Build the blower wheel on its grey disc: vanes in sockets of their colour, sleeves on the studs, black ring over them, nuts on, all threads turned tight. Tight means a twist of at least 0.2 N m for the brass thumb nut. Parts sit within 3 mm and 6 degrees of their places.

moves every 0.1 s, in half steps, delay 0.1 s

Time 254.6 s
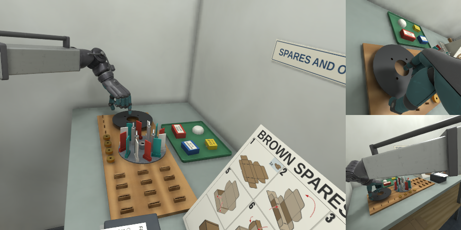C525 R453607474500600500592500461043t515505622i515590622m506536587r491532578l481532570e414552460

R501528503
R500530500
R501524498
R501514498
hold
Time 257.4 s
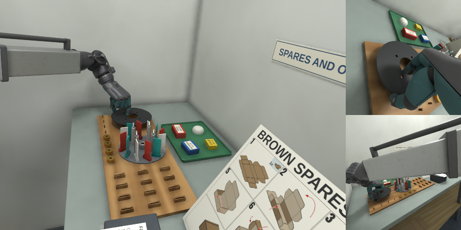C525 R453609474499600500592501461028t516512622i514578623m507532575r492529567l483531558e414553459

R523432442m500501498r500500497
R530444424
R532456414500502500500
R534470408
R535480406498502499500
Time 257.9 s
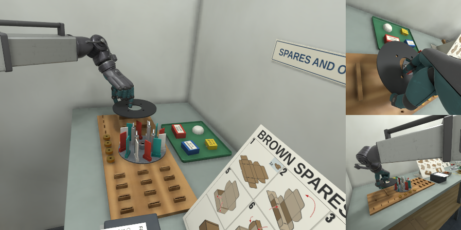C525 R458593460499600500592501461028t516512622i514578623m507532571r492529565l483530557e419539445

R534488408t500524494m500500499r500500498
R534494414
R530498424
R526502435500502500500
R520506450
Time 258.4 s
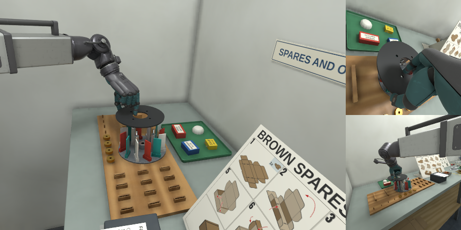C525 R467589436499600500591501460028t515513622i514579623m507532570r492529564l483530557e424537425

R514510465
R508508480
hold
R503500499t499524494i504472495
hold
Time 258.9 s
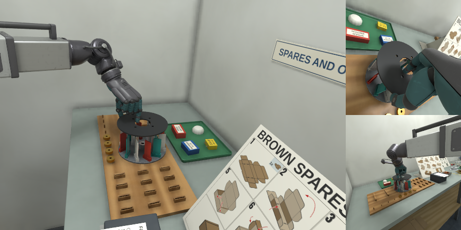C525 R470590428499600500591501459028t515513622i514579623m507532570r492529564l483530557e426538417

hold
R501502498499496497500
R502506494499490497500
R502508494498488499500
R503508497500492500500
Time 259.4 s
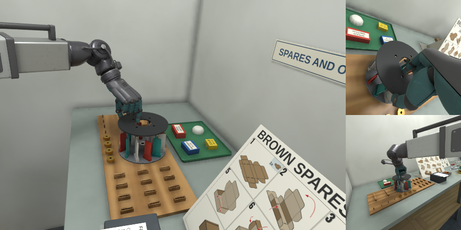C525 R470591428500600500592500461028t513513622i515579623m507532570r492529564l483530557e426539417

R503510499t502524494
R503510499
R501510498
R501510498
R503514499
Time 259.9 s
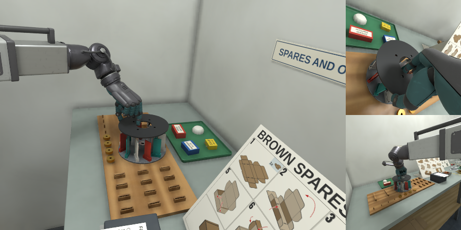C525 R470593427500600500594500465028t513513622i515579623m507532570r492529564l483530557e425541416

R503498499500500500500t503524494
hold
hold
hold
hold
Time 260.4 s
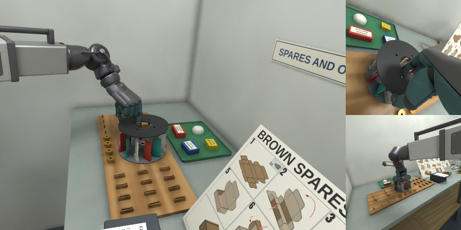C525 R470594427501600500594499465028t514512622i515579623m507532570r492529564l483530557e425541416

hold
R503490499499500502500
R503482499
R501484498
hold
hold
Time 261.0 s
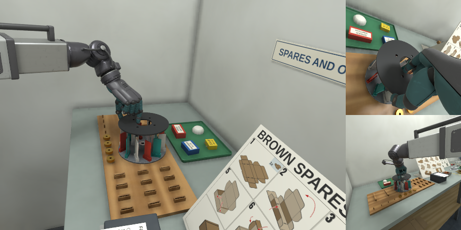C525 R470591427499600499594500465028t515512622i515579623m507532570r492529564l483530557e426539416

hold
R503502499502502501500
R503504499506504502500
R503508499505504504500
R503510499
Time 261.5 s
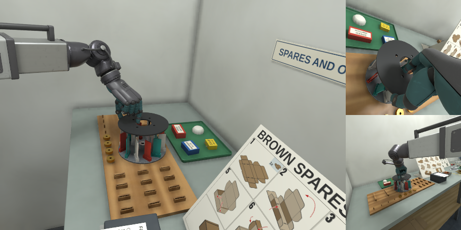C525 R470591427499600501593502464028t515512622i515579623m507532570r492529564l483530557e426539415

R503510499
R503508499
R503510499
R501510498t503525494
R501510498
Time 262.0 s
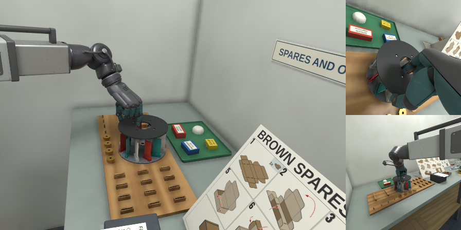C525 R470594427497600502593503463028t515512622i515579623m507532570r492529564l483530557e427541415

R503510499
R503510499
R502510501
R500510500
R501508498
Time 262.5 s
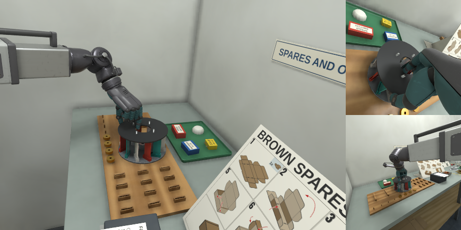C525 R470597427497600502593503463028t516512622i515579623m507532570r492529564l483530557e427543415

hold
R503502499
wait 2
Rt500519496i502479497l501500500
Rt500506499i500493500r500500499l501500500
Rt500499500i500501500r500500501l500500501
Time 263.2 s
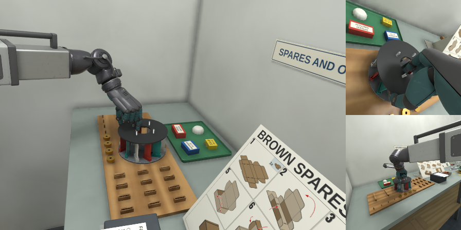C525 R470598427497600502593503463028t516512622i515579623m507532570r492529564l483530556e427544415

Rr500500501l500500501
Rt500499500r500500499
Rt500499500i501500500r500500499
Rt500497500i500502500
Rt500494499i500507499m500501505r500500503l500500502
Rt500494499i500508499m500502510r499501506l500500505
Rt499498500m499502511l500501510
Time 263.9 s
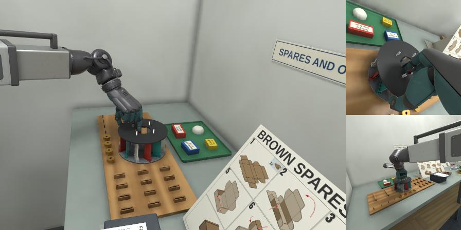C525 R470598427498600502593503463038t516506622i515586622m507533573r492528567l482530558e427544415

Ri500502500m499503510
Rm499502507r500501503l500501503
Rt500501500r500501503l500501502
Rm500501502r500501503l500501502
Rm500501501r500501503
Rr500501503l500501502
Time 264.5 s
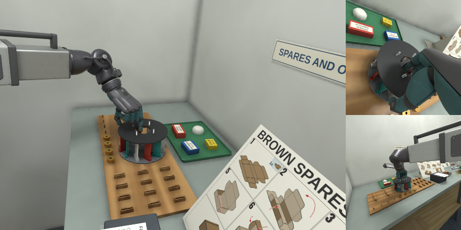C525 R470598427498600502593503463042t515506622i515589622m506536586r492531575l482532567e427544415

Rm500500501l500501504
hold
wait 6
R502482501500498500500
R497462501500496500500
R472454506500490500500
